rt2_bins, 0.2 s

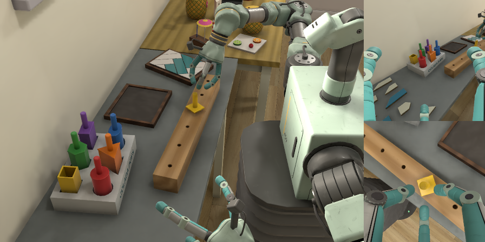R 331 -388 167, 36 32 -88, -9 -93 -37, 37, tips 0 -27 147, 23 13 147, -23 13 146. L 343 261 302, 63 -77 -14, -69 -63 35, 142, tips 0 82 147, 71 -41 147, -71 -41 147. Base. Camera 332 760 943, 4 -77 -64, -100 -4 -2

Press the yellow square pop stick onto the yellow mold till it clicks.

0 130 130 121 128 128 128 189 128 128 128 128 128 128 128 128 128 128 128 128 128 128 128 0 128 128 128 128 128 128 128 128 128 128 128 128
